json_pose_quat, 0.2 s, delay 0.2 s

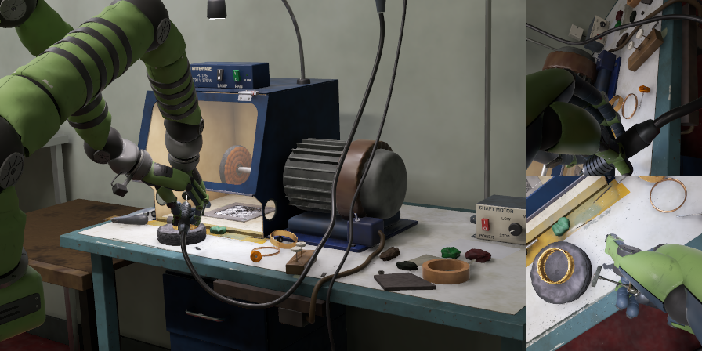R 747 92 109, -7 78 -62, 54 -49 -68, 0, tips 63 117 89, 22 58 107, 4 59 114. L 720 12 104, 49 20 -85, -58 81 -14, 22, tips 15 -25 147, 23 -62 144, 7 -62 144. Camera -623 -1242 565, 78 60 -20, 60 -80 -4
{"right": {"position": [0.747, 0.092, 0.109], "rotation": [0.425, -0.859, -0.268, -0.094], "gripper": 0.000, "thumb": [0.063, 0.117, 0.089], "index": [0.022, 0.058, 0.107], "middle": [0.004, 0.059, 0.114]}, "left": {"position": [0.720, 0.012, 0.104], "rotation": [0.276, -0.311, 0.909, 0.017], "gripper": 0.022, "thumb": [0.015, -0.025, 0.147], "index": [0.023, -0.062, 0.144], "middle": [0.007, -0.062, 0.144]}}

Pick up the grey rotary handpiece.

{"right": {"position": [0.747, 0.093, 0.105], "rotation": [0.427, -0.858, -0.265, -0.108], "thumb": [0.062, 0.117, 0.089], "index": [0.022, 0.053, 0.101], "middle": [0.005, 0.053, 0.107]}, "left": {"position": [0.721, 0.013, 0.105], "rotation": [0.265, -0.315, 0.911, 0.018], "gripper": 0.007, "thumb": [0.020, -0.059, 0.143], "index": [0.020, -0.040, 0.135], "middle": [0.006, -0.049, 0.139]}}
